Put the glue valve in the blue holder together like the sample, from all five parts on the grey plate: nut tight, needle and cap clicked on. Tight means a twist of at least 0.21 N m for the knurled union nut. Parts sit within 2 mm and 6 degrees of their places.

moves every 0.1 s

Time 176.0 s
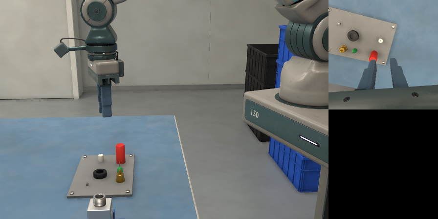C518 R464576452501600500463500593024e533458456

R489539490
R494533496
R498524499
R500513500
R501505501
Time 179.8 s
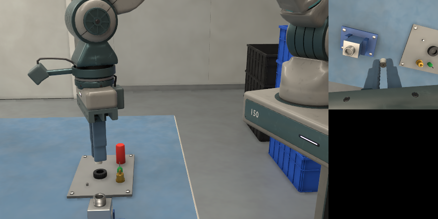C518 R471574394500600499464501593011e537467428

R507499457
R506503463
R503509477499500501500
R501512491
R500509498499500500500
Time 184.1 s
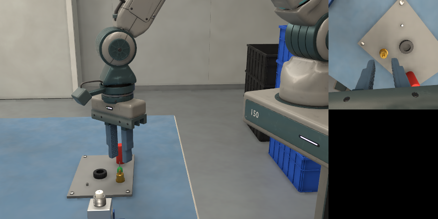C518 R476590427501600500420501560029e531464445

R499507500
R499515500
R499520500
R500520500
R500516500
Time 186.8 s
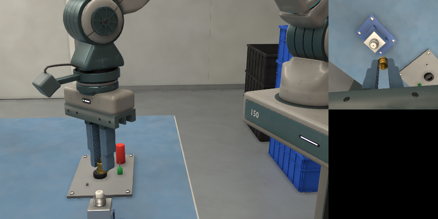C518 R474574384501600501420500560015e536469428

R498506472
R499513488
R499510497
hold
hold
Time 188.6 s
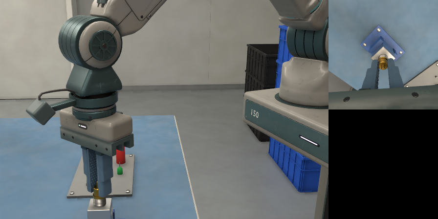C518 R473581378500600501420500560015e533475423

R500500500500500500514
hold
hold
R500500501
hold
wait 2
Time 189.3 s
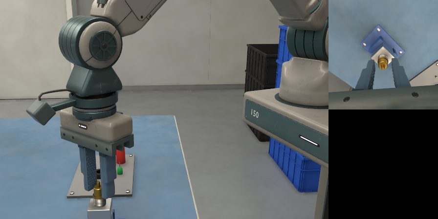C518 R473581379500600501420500560029e533475423

R500489502499499500500
R499480506499497500513
R497479521500489500500
R494486535501481500500
R492497546500476500500
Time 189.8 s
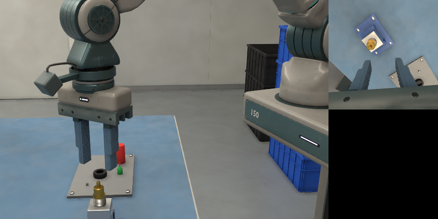C518 R471573390500600500410500543042e534469430

R492508550500474499500
R491513550500474500500e489495526
R491514550500473500500
R492513551501473500500
R491514550501474500500
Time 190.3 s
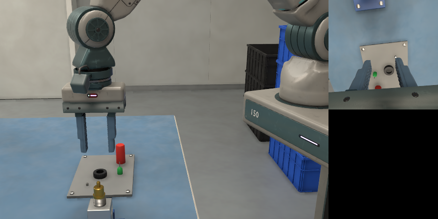C518 R466580418500600500400500493042e528465447

R492516546500476500500
R494518539500479500500
R496518524500487500500
R498517510500495500500
R499510502
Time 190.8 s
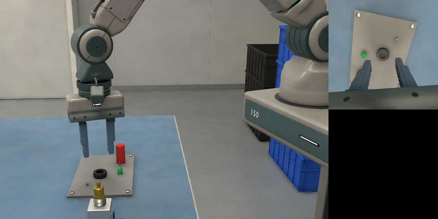C518 R464590432501600500405501468042e522468457

R500503500500500500500
hold
hold
R500508501
R500516501
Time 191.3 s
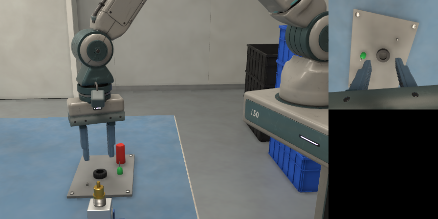C518 R464592432501600500405501468042e521469457

R500522501
R500522500
R501518500
R500512500
R500507500
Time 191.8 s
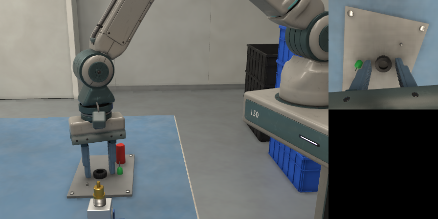C518 R464602432501600500405501468042e516475455

hold
hold
R500499501500500500460
R500499500500500500460
R500500500500500500460
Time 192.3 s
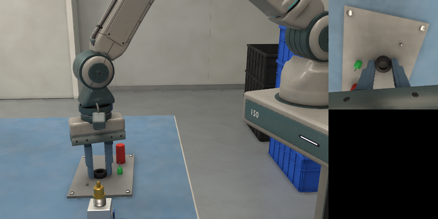C518 R464602432501600500405501468029e516476455

hold
hold
hold
R500489500
R501476499500499500500
R501463495500494500500
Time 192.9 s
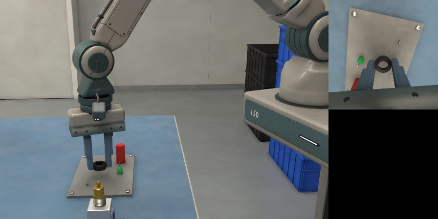C518 R464595432501600500406500466029e518473456

R502458488500486500500
R504462474500470500500
R507471461500455500500
R508480454500448500500
R508486451500446500500e499505490
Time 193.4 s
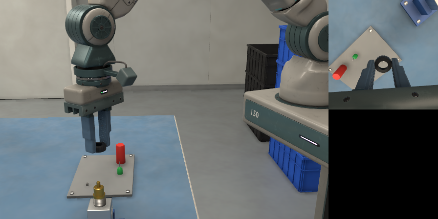C518 R467578413501600500452500412029e524466457

R508488451500444500500e496508488
R509488450500444500500
R508488451500444501500
R508489452499445501500
R508495456499450500500
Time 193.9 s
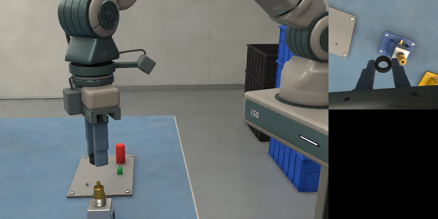C518 R472572387500600500553500415029e521472450

R507503464500458500500
R504511478500474500500
R502515490500489500500
R500510498
hold
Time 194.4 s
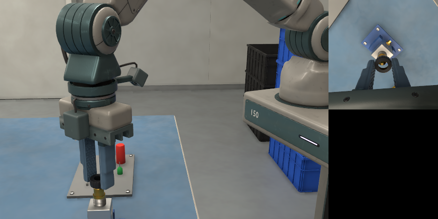C518 R473577378500600500578500437029e517480445

hold
R500500501
hold
hold
R500500501
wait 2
R500500500
hold
R499501500
R499503500
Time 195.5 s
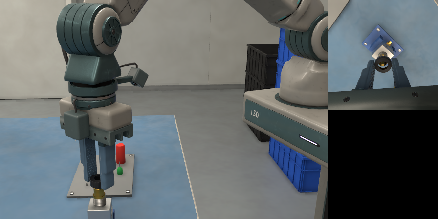C518 R473577379500600500578500437029e517480445

R499505500500500499500
R499506500
R500506500
R500506500
R500507500
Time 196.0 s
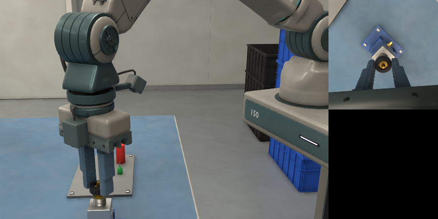C518 R473580379501600500578499437029e516482444

R500508501
R500507501
hold
R500502501
hold
hold
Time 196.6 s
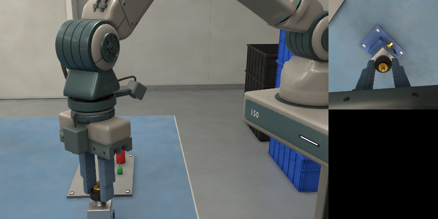C518 R473582379501600500578499437029e515483444

R500503501501524500500
R500503501501548500500
R500503501501556500500
R500503501501557500500
R500503501501557500500
